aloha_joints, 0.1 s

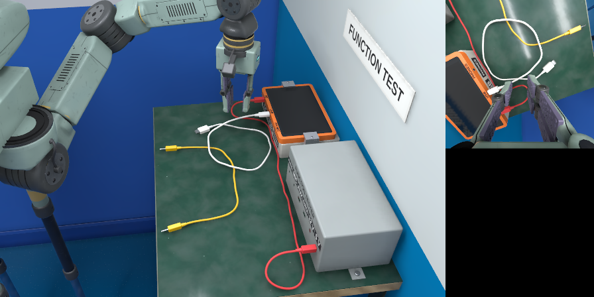R joints -79 115 68 94 63 109 76, 640 198 84, 0 0 -100, -98 19 0, 29. Torso joints 619. Base. Camera 698 -650 685, -8 75 -66, 99 10 0
[-1.373, 2.001, 1.181, 1.635, 1.092, 1.897, 1.335, 0.24, 0.619, 0.000, 0.000, 0.000]

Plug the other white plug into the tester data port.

[-1.398, 1.994, 1.168, 1.667, 1.086, 1.896, 0.854, 0.24, 0.620, 0.000, 0.000, 0.000]
